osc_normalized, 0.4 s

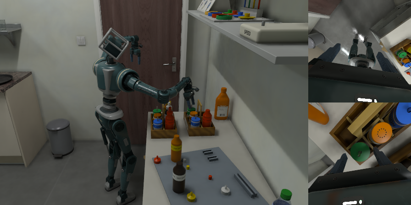R 468 -493 153, 12 -25 -96, -90 -43 0, 79. L 334 114 415, 0 0 -100, 0 -100 0, 110. Base. Camera -856 -1738 982, 55 73 -41, 80 -61 -1

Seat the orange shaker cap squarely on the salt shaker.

[-0.045, 0.011, 0.193, 0.018, 0.014, 0.327, -0.44, 0.000, 0.000, 0.000, 0.000, 0.000, 0.000, -1.00, 0.000, 0.000, 0.000]
